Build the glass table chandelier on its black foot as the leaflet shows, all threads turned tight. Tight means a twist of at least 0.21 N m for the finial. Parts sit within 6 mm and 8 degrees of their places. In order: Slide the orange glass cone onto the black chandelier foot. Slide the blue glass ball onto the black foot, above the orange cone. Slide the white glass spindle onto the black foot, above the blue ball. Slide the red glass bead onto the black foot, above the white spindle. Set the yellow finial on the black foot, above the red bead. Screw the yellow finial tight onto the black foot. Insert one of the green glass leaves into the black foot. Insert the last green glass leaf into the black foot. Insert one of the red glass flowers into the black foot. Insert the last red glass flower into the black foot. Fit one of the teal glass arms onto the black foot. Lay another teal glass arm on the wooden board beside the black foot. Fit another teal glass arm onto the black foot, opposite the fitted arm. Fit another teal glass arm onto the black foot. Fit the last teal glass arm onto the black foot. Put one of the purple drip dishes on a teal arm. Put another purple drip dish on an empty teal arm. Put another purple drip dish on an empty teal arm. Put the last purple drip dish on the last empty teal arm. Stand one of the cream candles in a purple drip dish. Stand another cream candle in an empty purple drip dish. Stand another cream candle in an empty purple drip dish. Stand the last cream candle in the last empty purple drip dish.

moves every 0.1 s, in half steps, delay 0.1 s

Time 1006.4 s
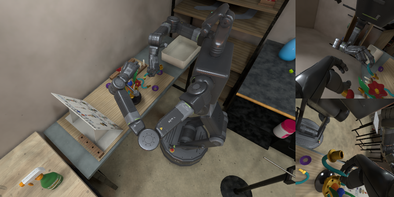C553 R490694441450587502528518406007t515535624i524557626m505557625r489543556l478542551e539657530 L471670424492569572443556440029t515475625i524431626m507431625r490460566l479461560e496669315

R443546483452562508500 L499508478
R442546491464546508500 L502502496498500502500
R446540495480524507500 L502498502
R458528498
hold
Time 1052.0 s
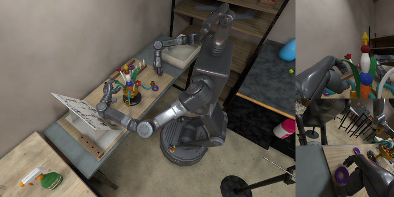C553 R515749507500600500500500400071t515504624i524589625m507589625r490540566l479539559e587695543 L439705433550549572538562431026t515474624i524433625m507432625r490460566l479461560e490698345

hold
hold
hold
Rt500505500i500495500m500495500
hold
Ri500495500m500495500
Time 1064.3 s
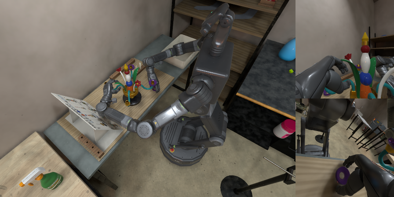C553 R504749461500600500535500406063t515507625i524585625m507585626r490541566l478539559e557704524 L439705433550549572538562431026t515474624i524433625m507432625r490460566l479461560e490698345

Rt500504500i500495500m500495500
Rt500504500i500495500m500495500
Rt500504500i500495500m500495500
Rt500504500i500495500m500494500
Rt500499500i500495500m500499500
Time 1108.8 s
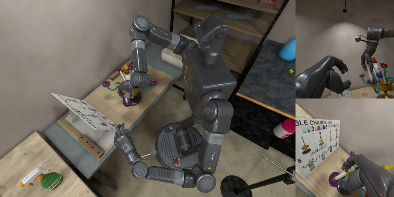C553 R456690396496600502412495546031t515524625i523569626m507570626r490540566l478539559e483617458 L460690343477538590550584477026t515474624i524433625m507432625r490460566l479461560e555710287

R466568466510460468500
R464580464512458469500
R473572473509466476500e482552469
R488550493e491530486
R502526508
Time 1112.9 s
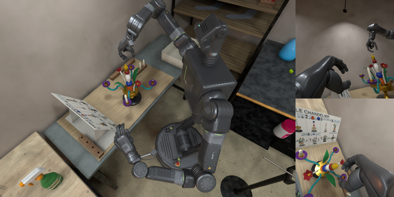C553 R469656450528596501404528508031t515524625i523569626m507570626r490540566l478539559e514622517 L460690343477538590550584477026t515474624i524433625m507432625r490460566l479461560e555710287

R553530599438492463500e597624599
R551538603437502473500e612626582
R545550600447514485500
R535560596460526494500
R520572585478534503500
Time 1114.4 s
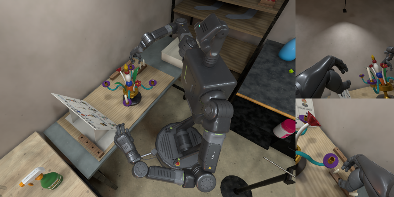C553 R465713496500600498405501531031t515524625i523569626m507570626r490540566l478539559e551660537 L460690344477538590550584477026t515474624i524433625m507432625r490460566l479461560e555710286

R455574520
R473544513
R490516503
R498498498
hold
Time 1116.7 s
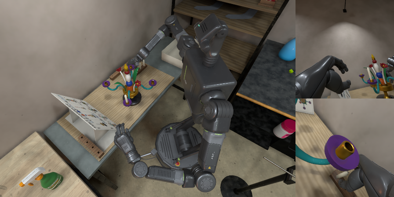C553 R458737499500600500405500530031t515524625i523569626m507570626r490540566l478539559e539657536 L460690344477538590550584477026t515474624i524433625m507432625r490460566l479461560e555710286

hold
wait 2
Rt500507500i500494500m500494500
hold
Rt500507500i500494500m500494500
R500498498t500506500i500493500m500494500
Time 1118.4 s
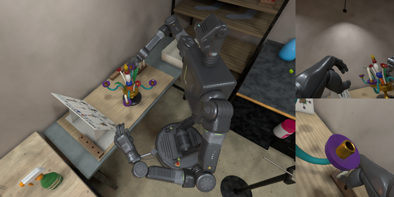C553 R458737499500600500405500530004t515538624i524557625m506558626r490540562l479540556e539657536 L460690344477538590550584477026t515474624i524433625m507432625r490460566l479461560e555710286

Rr500500497l500500498
Rr500500497l500500498
hold
R500494498i497491496r499501498l500501498
R502476498
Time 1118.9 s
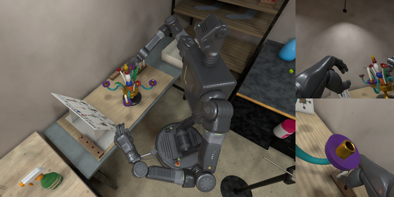C553 R457737499500600500405500530004t515537624i524556625m506557625r490540558l479540553e539657536 L460690344477538590550584477026t515474624i524433625m507432625r490460566l479461560e555710286

R500450500
R499424510r500501499l500501499
R497406516
R491406512
R482414501r500501499l500500499
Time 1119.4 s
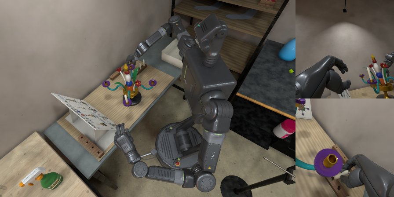C553 R457720501499600500405499531004t515537624i524556625m506557625r490542557l478542552e546658537 L460690344477538590550584477026t515474624i524433625m507432625r490460566l479461560e555710287

R465424478500498500500
R448432455500496500500
R435444437500494500500
R432454426
R432464420500496500500
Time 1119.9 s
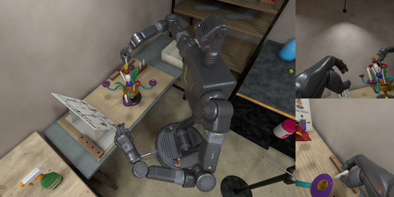C553 R444702489499600499404500527004t515537624i524556625m506557625r490542556l478542551e530651533 L460690344477538590550584477026t515474624i524433625m507432625r490460566l479461560e555710286

R432468418498494502500
R434468417498494502500
R438468415498494500500
R442466415500496500500
R448464411500496502500
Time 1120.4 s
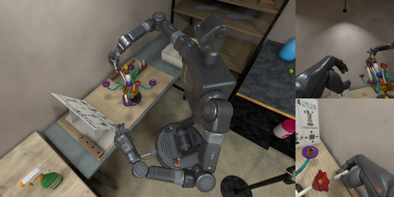C553 R428695470500600498403500523004t515537624i524556625m506557625r490542556l478542551e507643520 L460690344477538590550584477026t515474624i524433625m507432625r490460566l479461560e555710286

R455460408500494502500e433468435
R465462408498494502500e441466433
R471462410498496502500e449472435
R478470419
R487488441
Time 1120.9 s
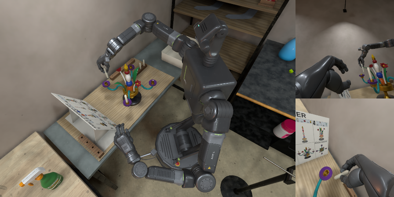C553 R417685444499600497402500519004t515537624i524556625m506557625r490542556l478542551e492636503 L460690343477538590550584477026t515474624i524433625m507432625r490460566l479461560e555710287

R494506468
R499510488
hold
hold
hold
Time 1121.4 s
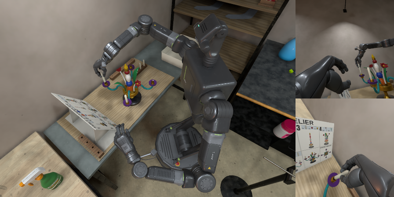C553 R416686440499600497402499519004t515537624i524556625m506557625r490542556l478542551e490636500 L460690343477538590550584477026t515474624i524433625m507432625r490460566l479461560e555710287

hold
hold
hold
R504498504
hold
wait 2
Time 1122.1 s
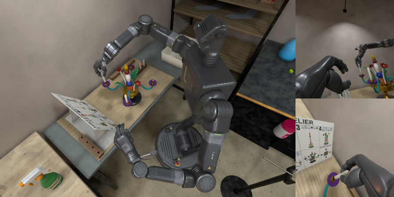C553 R416687440499600497402499519004t515537624i524556625m506557625r490542556l478542551e490636500 L460690343477538590550584477026t515474624i524433625m507432625r490460566l479461560e555710287

Rt501518493i498490496r500501500l501499502
Rm499492496
hold
Rl501499501
hold
Rl501499501
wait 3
R504506498504498502500
R506514498506498504500
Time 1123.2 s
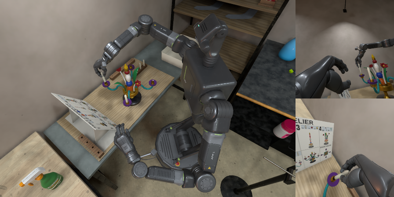C553 R416687440499600498402499519004t515538624i524556625m505558625r490543556l479539553e490636500 L460690343477538590550584477026t515474624i524433625m507432625r490460566l479461560e555710287

R504514498506500504500
R502508500
R502504500
R504504502
R502504502
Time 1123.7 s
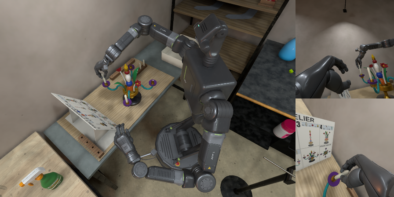C553 R416690440497600501402496519004t514538624i524556625m505558625r490543556l479539553e489637500 L460690343477538590550584477026t515474624i524433625m507432625r490460566l479461560e555710287

R502504500
R502506500
R504508500
R504508502
R502508502
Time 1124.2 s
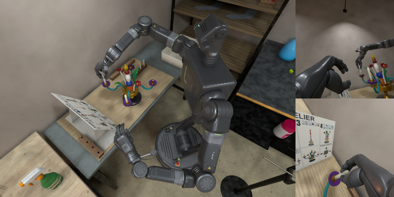C553 R416692440496600501402496519004t514538624i524556625m505558625r490543556l479539553e489638500 L460690343477538590550584477026t515474624i524433625m507432625r490460566l479461560e555710287

hold
R502504500
hold
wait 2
R502504500
R502506500500500498500
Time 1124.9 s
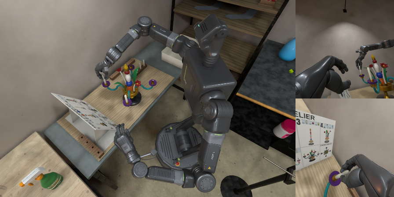C553 R416693440496600501402496519004t514538624i524556625m505558625r490543556l479539553e489639500 L460690343477538590550584477026t515474624i524433625m507432625r490460566l479461560e555710287

R502514500
R502518500
R504520500
R504516500
hold
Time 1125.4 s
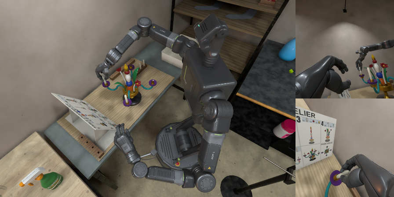C553 R416696440497600501402497519004t514538624i524556625m505558625r490543556l479539553e488640499 L460690343477538590550584477026t515474624i524433625m507432625r490460566l479461560e555710287

R504508502
hold
hold
R506508500502500504500
R510508501501500510500e506500508
R512508503501500514500e507498510
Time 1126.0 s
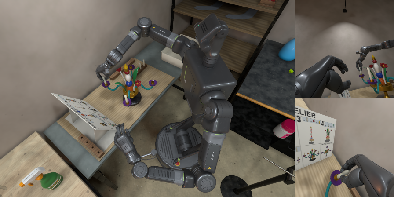C553 R417696439491600502402491519003t514539623i524556625m505558625r490543556l479539553e489640500 L460690343477538590550584477026t515474624i524433625m507432625r490460566l479461560e555710287

R512508503499500512500
R510508501499500510500
R510508501500500506500
hold
hold
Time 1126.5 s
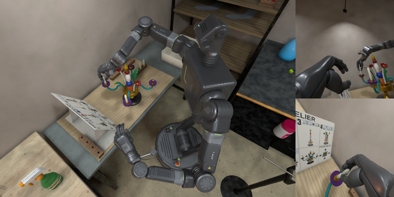C553 R417696439484599501403484519003t514540623i525557625m505560626r490543556l479539553e490640502 L460690343477538590550584477026t515474624i524433625m507432625r490460566l479461560e555710287

hold
Rt501508497i499495498m500495498l500499501
Rt500499500i499500500m500499500l500500501
Ri500501500m500501500l500501500
Rt500498500i500501500m500501500l500501500
Rt500497500i500501499m500501499
Rt500497500i499501499m500502499
Rt500490501i500508500m500508500r500498503l500500502
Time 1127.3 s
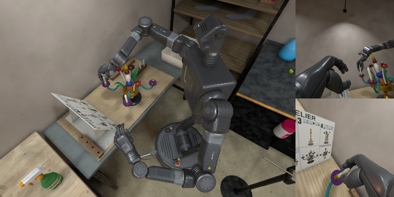C553 R418697439485599501403485519010t514537623i525561625m505563625r490543556l478540553e490641502 L460690343477538590550584477026t515474624i524433625m507432625r490460566l479461560e555710287

Rt501489501i500511500m501510500r500499503l501499504
R502498502t501490501i499510500r500498506
Ri499503500m501501500r500500504l501500504
Ri499499500m500498500r500500503l500500502
Rt500498500m500497500r500500502l500500502
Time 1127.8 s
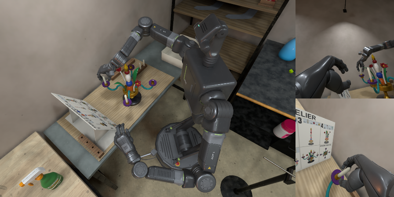C553 R418697440485599501403485519031t515526624i524571625m506572625r490541562l479539558e490641502 L460690343477538590550584477026t515474624i524433625m507432625r490460566l479461560e555710287

Rr500500502
hold
Rr500499502
hold
R502496500
R502494500
R502484500
R502468502
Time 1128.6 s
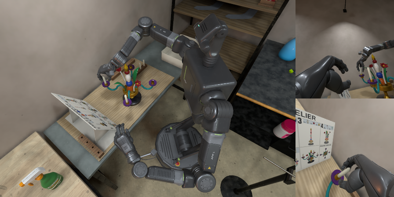C553 R418697439485599501403485519031t515524624i524570625m506569625r490540566l479539560e490640502 L460690343477538590550584477026t515474624i524433625m507432625r490460566l479461560e555710287

R502450502
R502436502
R494452498498504492500
R480490493497512474500
R469528486494520458500e459498434
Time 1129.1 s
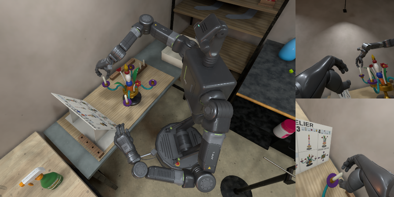C553 R416686439493600501403493522031t515524624i524570625m506569625r490540566l479539560e489636499 L460690344477538590550584477026t515474624i524433625m507432625r490460566l479461560e555710287

R463552484491526445500e450514415
R463560486489526443500e449526405
R469558488487524449500
R472548493486522457500
R482542499488518467500
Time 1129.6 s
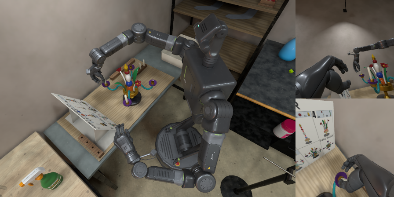C553 R409700435537592488417539540031t515524624i524570625m506569625r490540566l479539560e478643476 L459690343477538590550584477026t515474624i524433625m507432625r490460566l479461560e555710287

R496534506493510482500
R507522510
R514510509
R514502507
R510498503
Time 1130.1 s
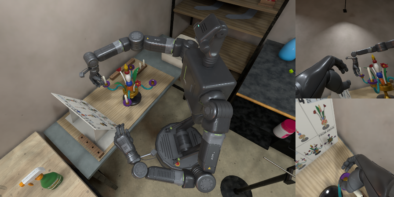C553 R410706435544588483423547542031t515524624i524570625m506569625r490540566l479539560e477647474 L460690343477538590550584477026t515474624i524433625m507432625r490460566l479461560e555710286

R506496502
hold
hold
R500498502
R498498502
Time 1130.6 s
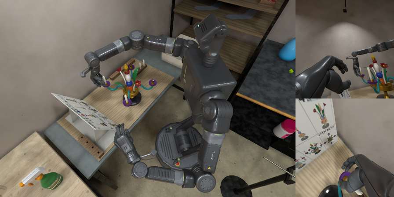C553 R410706435544588483422547542031t515524624i524570625m506570625r490540566l479539560e477647475 L460690343477538590550584477026t515474624i524433625m507432625r490460566l479461560e555710287

R498498500
hold
hold
hold
R500496500 L488528503499518488500
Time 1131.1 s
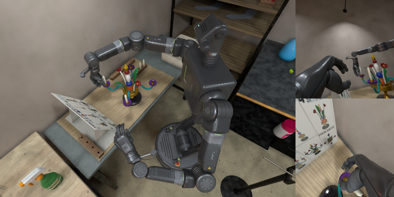C553 R410706435544588483422547542031t515524624i524570625m506569625r490540566l479539560e477647474 L460690343477538590550584477026t515474624i524433625m507432625r490460566l479461560e555710287

R496492498 L478554507497534476500
R484486491 L480542505499528480500
R475476485 L492516502498512492500
R481460485
R493442490
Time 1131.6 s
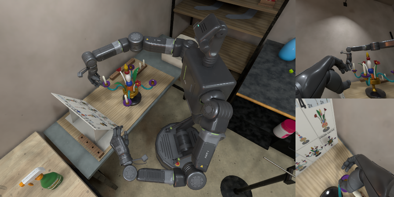C553 R406703433544588483423547542031t515524624i524570625m506569625r490540566l479539560e475646466 L456698344498541591555577467026t515474624i524433625m507432625r490460566l479461560e545709289

R502416500498500498500
R508400508494500494500
R519400517489498487500
R537416524487496483500
R558438537483498481500e515470565
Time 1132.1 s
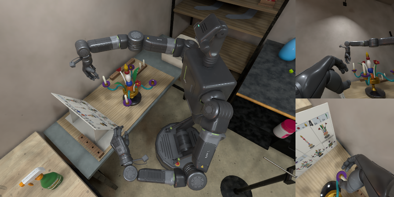C553 R408681434550584479425554539031t515524624i524570625m506569625r490540566l479539560e476637462 L457698344497541591554577467026t515474624i524433625m507432625r490460566l479461560e545709289

R576458548483502483500e524480609
R589476559483504485500e535494632
R601490561483506487500e545508636
R605500561485510489500
R605508559488514491500
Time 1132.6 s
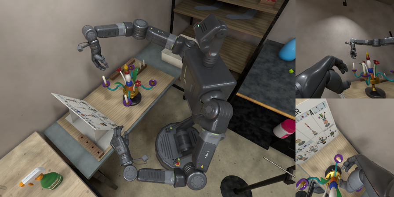C553 R429672446559573466434568532031t515524624i524570625m506569625r490540566l479539560e487636495 L457698344497541591554577467026t515474624i524433625m507432625r490460566l479461560e545709289

R605512557490516495500
R607516558492518498500 L502498500
R607516558496520500500
R607516558502522502500e598522583
R603518559506522504500e602524573
